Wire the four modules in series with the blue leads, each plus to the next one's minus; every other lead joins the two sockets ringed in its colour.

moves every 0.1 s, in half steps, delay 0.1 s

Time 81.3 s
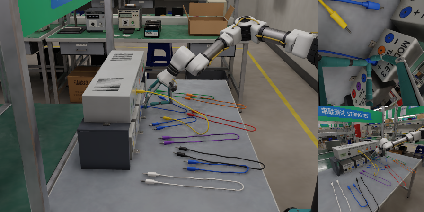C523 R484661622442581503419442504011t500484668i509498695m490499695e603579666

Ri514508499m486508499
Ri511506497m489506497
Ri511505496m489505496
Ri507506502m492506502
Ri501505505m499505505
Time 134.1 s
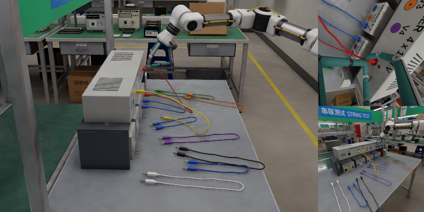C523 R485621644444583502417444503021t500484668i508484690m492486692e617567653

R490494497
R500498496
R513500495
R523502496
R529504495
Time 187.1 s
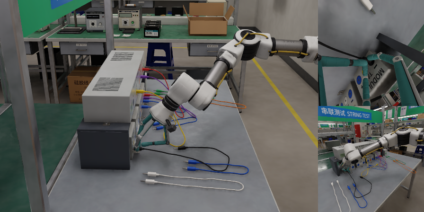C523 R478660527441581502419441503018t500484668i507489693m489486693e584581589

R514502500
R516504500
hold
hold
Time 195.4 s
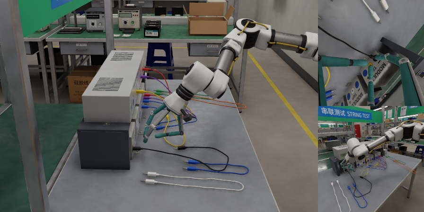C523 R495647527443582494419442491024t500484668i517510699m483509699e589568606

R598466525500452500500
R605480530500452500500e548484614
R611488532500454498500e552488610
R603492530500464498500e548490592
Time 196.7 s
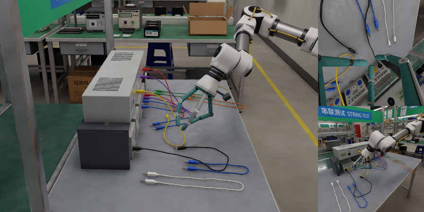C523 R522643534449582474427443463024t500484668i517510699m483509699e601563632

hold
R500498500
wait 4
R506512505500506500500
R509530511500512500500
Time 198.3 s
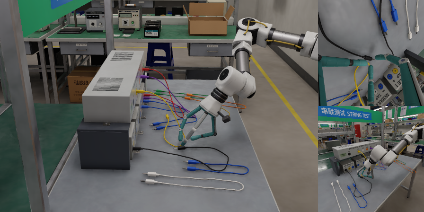C523 R524666541444582489420443484024t500484668i517510699m483509699e597577630

R502528498
R502514498
R502506502
R501502506
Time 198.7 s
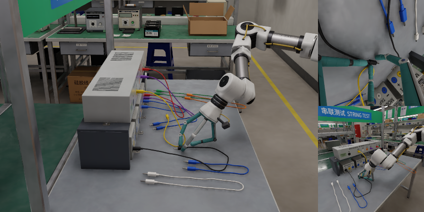C523 R524669542444582489420443484024t500484668i517510699m483509699e596580630

hold
hold
hold
hold
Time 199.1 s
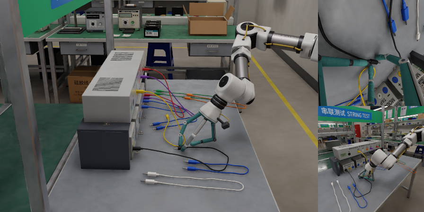C523 R524669542444582489420443484024t500484668i517510699m483510699e597580631

Ri488493496m512494496
hold
Ri488493496m512493496
Ri488494495m512494495
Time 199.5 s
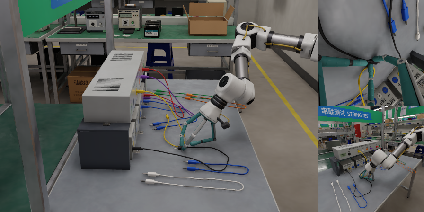C523 R524669542444582489420442484013t500484668i510505697m490504697e597580631

hold
Rm512497496
Ri489497496m511498496
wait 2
R502484500
R502466500
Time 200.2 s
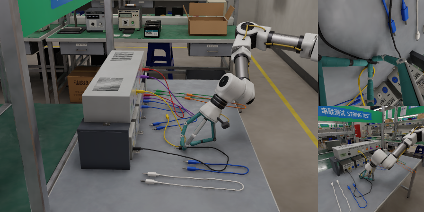C523 R524669543444582489420443484012t500484668i510503697m490503696e597580631

R502438500e509462507
R502412502500502500500m511499497e513446508
R502388502500504500500e515434506
R502372504500508500500e519426506
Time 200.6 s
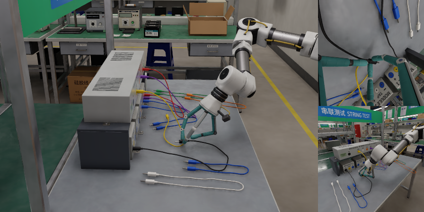C523 R524658543443582489420442485012t500484668i510503697m490503696e599573632

R502362504500510500500e520420500
R502358502500512500500e522420498
R504356502500514500500e521418492
R504356502502516500500e523420490
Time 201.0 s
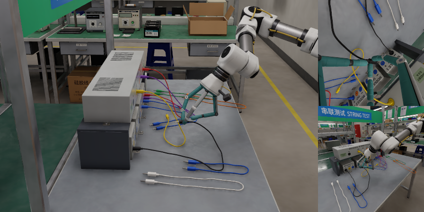C523 R524637544443582492419442490012t500484668i510503697m490503696e602561632

R502356502502516500500e524422487
R496358504502516500500e520430480
R478370502500514500500e513442473
R454390499500514500500e500460464
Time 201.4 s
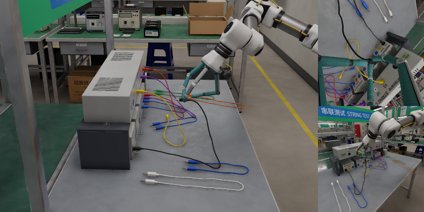C523 R523615545442582498419442496012t500484668i510503697m490503696e605549629

R426444494500514498500e479486449
R405498489500512500500e462516443
R391542486500510500500e454536443
R389564488e450550442
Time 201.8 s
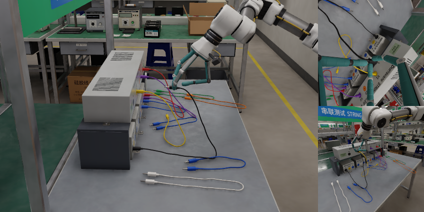C523 R510611545443582501418443502012t500484668i510503697m490503696e601548621

R401564489500504502500e456550447
R418554493
R440538495
R460528496
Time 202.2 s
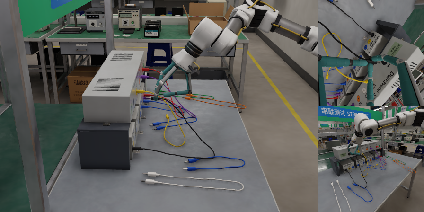C523 R495620543443582502418443503012t500484668i510503697m490503696e595555613

R476516497
hold
hold
hold
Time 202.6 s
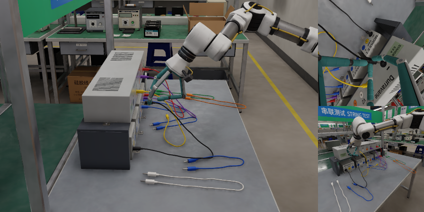C523 R492622543443582502418443503012t500484668i510503697m490503696e594557612

hold
R490498497
R480498498500500498500
R474496499500500496500
R472498499501500494500
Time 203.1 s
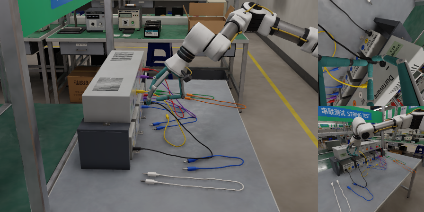C523 R490623543443582502418443503012t500484668i510503697m490503696e593558610

R476496499
R480498498
R482496500
R484496498
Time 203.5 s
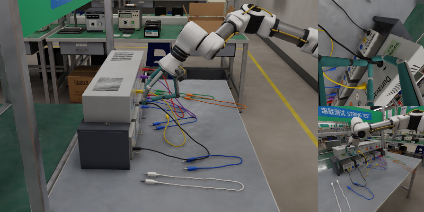C523 R486623544445583502417445503012t500484668i510503697m490503696e592559607

hold
R494498497
hold
hold
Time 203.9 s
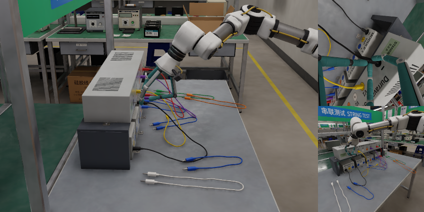C523 R484622544445583502417445503011t500484668i510502696m490501696e591559606

hold
hold
Ri474490488m526490488
hold
R502498498i474492488m525492488
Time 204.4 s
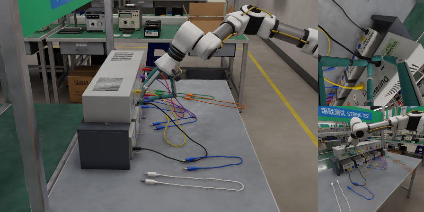C523 R484623544445583502417445503011t500484668i510497695m491497695e591559606

Ri475497489m525498489
hold
Rm524499490
hold
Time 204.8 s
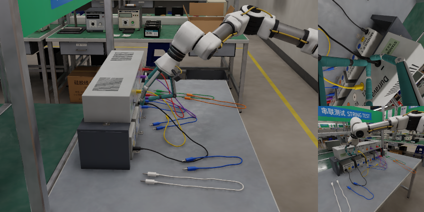C523 R484623544445583502417445503011t500484668i510497695m491496695e591559606

hold
hold
R496496500
R490494499e499498488
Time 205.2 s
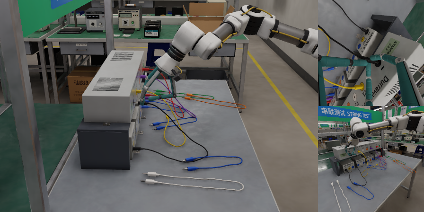C523 R484622544445583502417445503011t500484668i510497695m491497695e591559606

R480492500e496500479
R474490499e493504473
R468490500
R464494500
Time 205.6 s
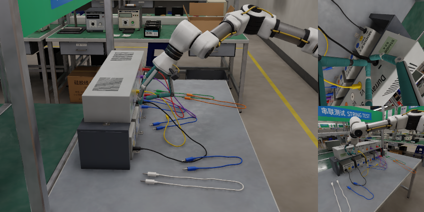C523 R480621544445584502416445503013t500484668i510494694m491493693e591559603

R472494501
hold
R486496500
hold
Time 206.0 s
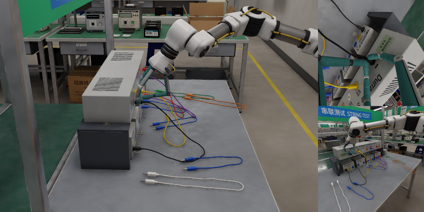C523 R479621544446584502416445503018t500484668i509489692m491488692e590560600

hold
R504500498
R514504500
R516504500
R512502499
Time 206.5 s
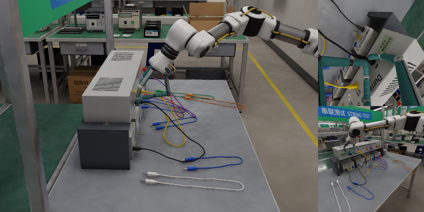C523 R480622544445583502417445503014t500484668i510493693m491492693e590560602

hold
hold
hold
Ri509505500m489506502
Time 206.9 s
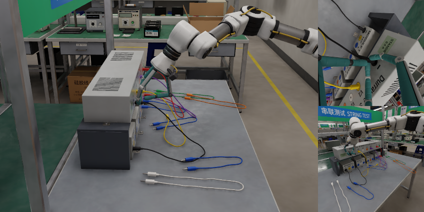C523 R480622544445583502417445503013t500484668i510495694m491494694e590560603

Ri512507498m484509501
Ri511506497
Ri511508501m487509502
Ri501507505m500506503
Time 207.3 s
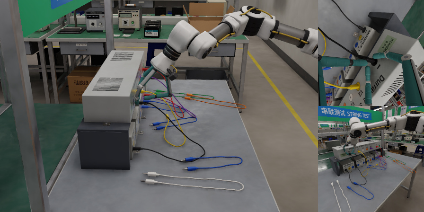C523 R480622544445583502417445503029t500484668i522502692m475504695e590560603

Ri495505505m506505504
Ri494503505m508502503
Ri496502503m505501502
Rm505502501
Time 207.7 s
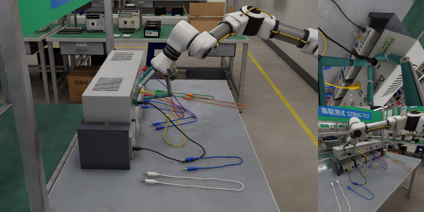C523 R480622544445583502417445503025t500484668i518509699m481508699e590560603

Rm506503501
R502498498i499502501m506504500
Rm504505500
Ri499503500m499506499
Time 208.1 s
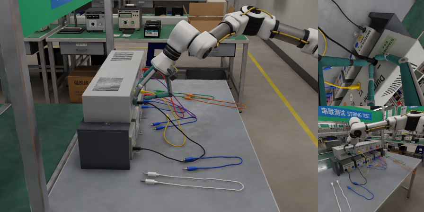C523 R481622544445583502417445503022t500484668i517509700m487510699e590560603

Rm495505499
R502498498m494503499
R519502496500500502500i500502499m490502501
R533506496500500504500i502501499m489501502
R543510495i502500500m494498502
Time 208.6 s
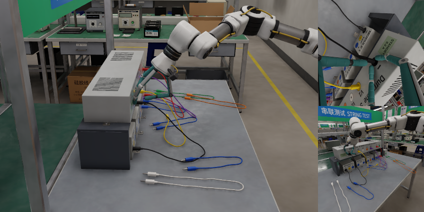C523 R482622544444583502417444503029t500484668i517511699m477512699e591559605

R543508495500500504500i501499501m503498501
R531506495m507499500
Re503498508
Rm503500500
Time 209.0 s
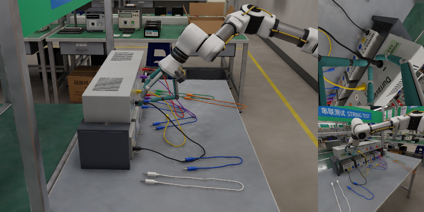C523 R487624543443582502418443503027t500484668i518511699m480510700e592559609

R504498498
hold
Rm501500500
hold
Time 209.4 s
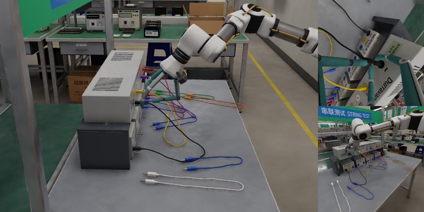C523 R487624543443582502418443504025t500484668i518511699m482510700e592558609

hold
R502496498
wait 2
R502496498
Ri496497500m504497500
Ri488493496m512493496
Ri488493496m512493496
Ri488493496m512493496
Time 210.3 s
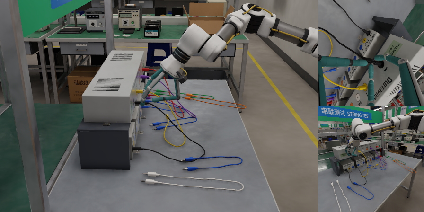C523 R487624543443582502418443504013t500484668i510506697m490506698e592558609

Ri489494495m511494495
R502498498502500500500i489494495m511494495
Ri489496495m511496495
Ri490497496
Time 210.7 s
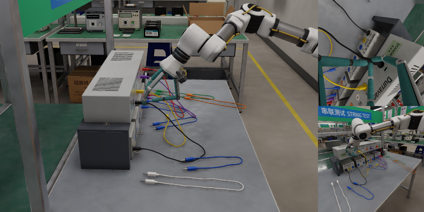C523 R487624543443582502418443503008t500484668i508502696m493502696e592558609

R504496496m510498496
hold
hold
R498494498
R490492499
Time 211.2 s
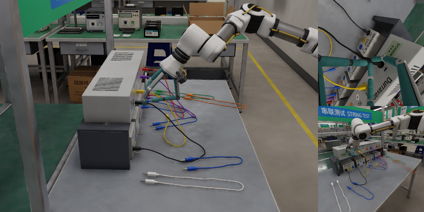C523 R487624543443582503418443503008t500484668i508502696m493502696e592558608

R482490500
R476488501
R470488501
R466488502
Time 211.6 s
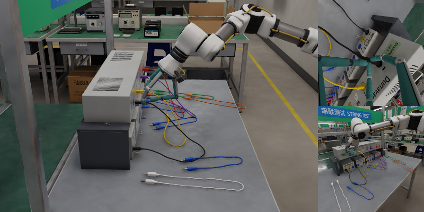C523 R485622543443582503418443503009t500484668i508496694m493496694e591559606

R462490502i491506499m509507499
R462490502i496509501m505510501
R466492502i493508500m508510501
hold
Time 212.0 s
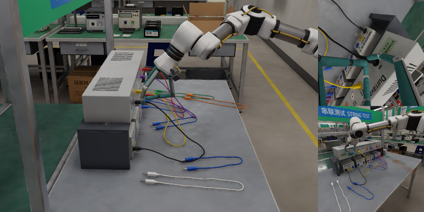C523 R481621543444583502417444503021t500484668i507485691m493484691e590560603

hold
hold
hold
R477496504
R473496505
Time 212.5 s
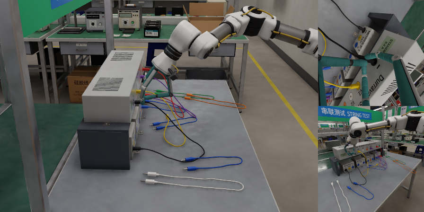C523 R481621543444583502417444503024t500484668i508482690m493481690e590560602

R471496505
hold
hold
hold
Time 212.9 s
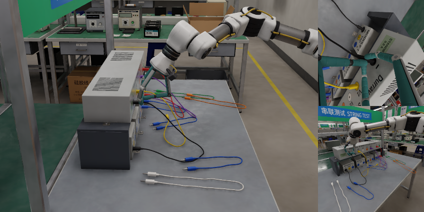C523 R479621544444583502417444503025t500484668i508482690m492481691e590561602

hold
R498498502
R514502500e508490519
R528506499e511492531
R536508500e511490531
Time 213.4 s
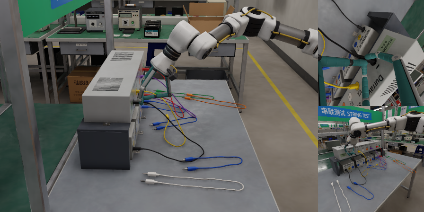C523 R481622544444582503418443503019t500484668i508486691m492485692e591560604

R530506499
R520502498i490502498m510503498
Ri489496496m511497496
Ri489496495m510498496
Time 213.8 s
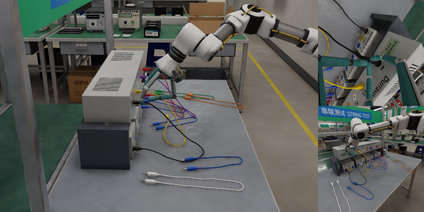C523 R484623544443582503418443503008t500484668i509498695m493498696e592559607

Ri490498496m509500497
Ri491500497m508501498
Ri505503499m495503499
hold
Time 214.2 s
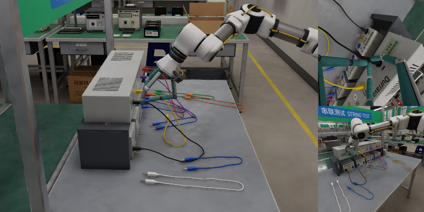C523 R485623544443582503418443503010t500484668i510500695m491500695e592558607

Ri506501498m494501498
Ri508504501m492504501
Ri506507503m493507503
Ri500506503m497507503
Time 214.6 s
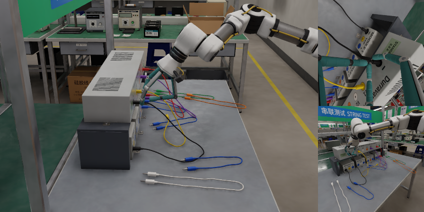C523 R485623544443582503418443503022t500484668i518504695m483504696e592558607

Ri498504503m500505503
Ri499502502m500503502
Ri501502502
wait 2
R514478500
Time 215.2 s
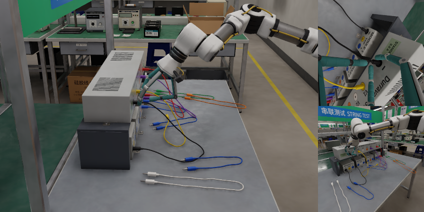C523 R485623544443582503418443503025t500484668i518510699m483510699e592558607

R528460505500502502500
R544442525500512502500
R553440546500526500500
R550452562500538500500e521466525
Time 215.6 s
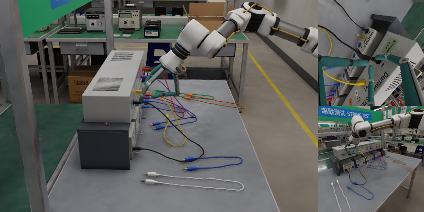C523 R490616547442582505419442507025t500484668i518510699m483510699e594554611

R543468567500546500500e518470516
R533480568500552500500e510480503
R529490566500554500500e506484497
R523494565500554500500
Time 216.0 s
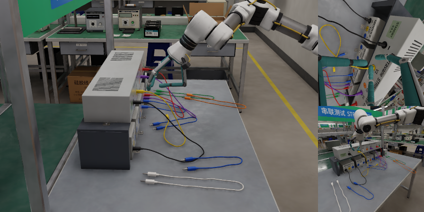C523 R495613557445582517422442525025t500484668i518510699m483510699e597550613

R521494563500554500500
R521496561500554498500
R520498559500554498500
R518498558502552500500
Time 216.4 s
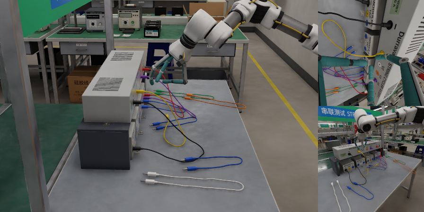C523 R499612568452582532432443546025t500484668i518510699m483510699e597549612

R518498558502552500500e496498481
R519498561500552500500
R519498562500554500500
R519498564500554500500
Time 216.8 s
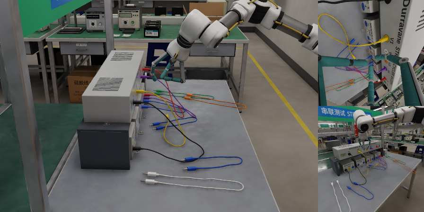C523 R502612579463582544448443563025t500484668i518510699m483510699e597548610

R521498569502554500500
R522498577502554500500
R523496583500550500500
R525496581500540500500e502508518
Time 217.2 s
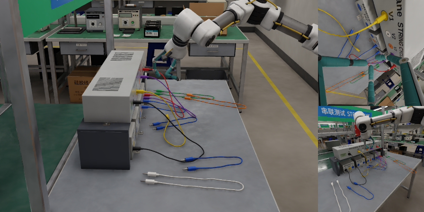C523 R506613592479582553470443576025t500484668i518510699m483510699e596550609

R522496573500528500500e506502523
R517496550
R511496527
hold
